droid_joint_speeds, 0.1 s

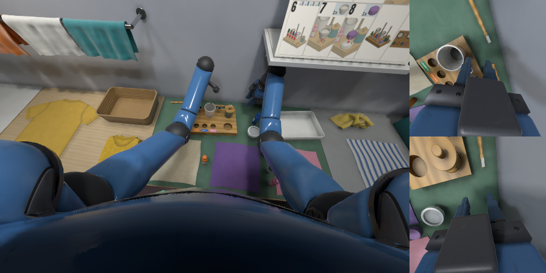R joints 5 41 74 16 -108 -89, 675 -212 118, 12 26 -96, 99 -3 12, 41. L joints -17 45 70 -16 -109 67, 675 91 135, 16 23 -96, 83 -56 1, 30. Torso joints 618. Base. Camera 95 5 725, 47 3 -88, 7 -100 0

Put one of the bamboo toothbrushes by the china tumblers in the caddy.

[0.00, 0.00, 0.00, 0.00, 0.00, 0.00, 0.57, 0.15, 0.06, -0.13, 0.03, 0.05, 0.44, 0.68, 0.000, 0.000, 0.000, 0.00]
